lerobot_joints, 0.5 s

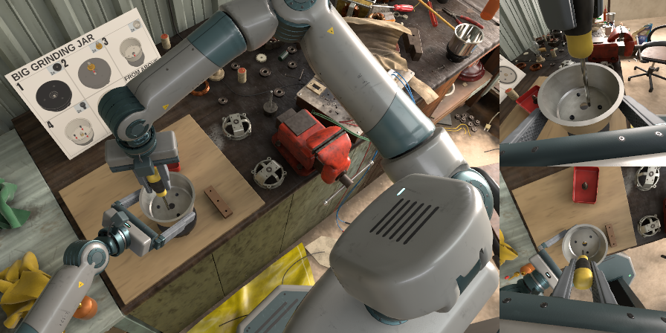R joints 115 4 -105 95 -65 75 -63, 527 92 297, -1 1 -100, -53 -85 -1, 29. L joints 64 55 -85 116 -75 28 -42, 542 77 147, 15 -85 -50, -98 -17 0, 122. Torso joints 698. Base. Camera 109 201 1080, 35 -33 -88, -68 -73 0
{"right_j1.pos": 114.7, "right_j2.pos": 4.2, "right_j3.pos": -104.8, "right_j4.pos": 95.1, "right_j5.pos": -65.5, "right_j6.pos": 75.5, "right_j7.pos": -63.4, "right_grip.pos": 23, "left_j1.pos": 64.2, "left_j2.pos": 55.3, "left_j3.pos": -85.1, "left_j4.pos": 116.2, "left_j5.pos": -75.3, "left_j6.pos": 27.6, "left_j7.pos": -41.7, "left_grip.pos": 95, "t1.pos": 697.7, "forward.pos": 0.0, "left.pos": 0.0, "turn_left.pos": 0.0}

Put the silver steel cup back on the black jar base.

{"right_j1.pos": 109.3, "right_j2.pos": 3.0, "right_j3.pos": -98.2, "right_j4.pos": 88.2, "right_j5.pos": -69.9, "right_j6.pos": 83.8, "right_j7.pos": -122.9, "right_grip.pos": 0, "left_j1.pos": 64.2, "left_j2.pos": 55.3, "left_j3.pos": -85.0, "left_j4.pos": 116.3, "left_j5.pos": -75.1, "left_j6.pos": 27.6, "left_j7.pos": -41.8, "left_grip.pos": 87, "t1.pos": 698.0, "forward.pos": 0.1, "left.pos": -0.1, "turn_left.pos": 0.0}
